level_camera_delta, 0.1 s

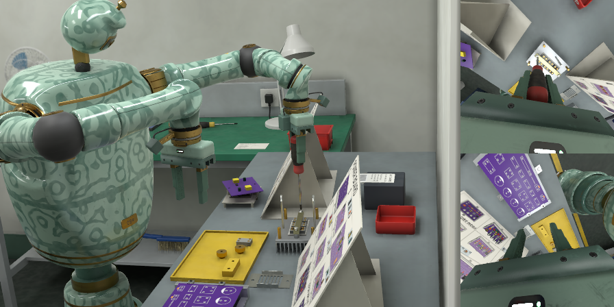R -126 509 1414, -1 100 0, -84 -1 54, 50. L 131 540 1734, -2 100 1, 29 2 -96, 29. Base. Camera 754, -2 29 96, 100 8 0

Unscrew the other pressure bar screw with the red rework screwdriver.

R500500500 L500500501500561501491 B500500500
